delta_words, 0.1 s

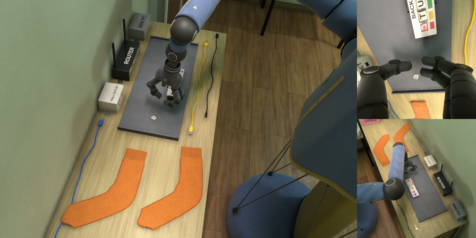R 20 1040 916, -13 99 0, 89 12 -43, 18, tips 0 -21 158, 15 20 160, -15 19 160. Camera 1098, 6 79 62, 100 -8 0

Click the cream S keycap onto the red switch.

R left 27 down 10 near 50 tipnear 1 cw 7 tipright 3 close 1i500500500m500500499
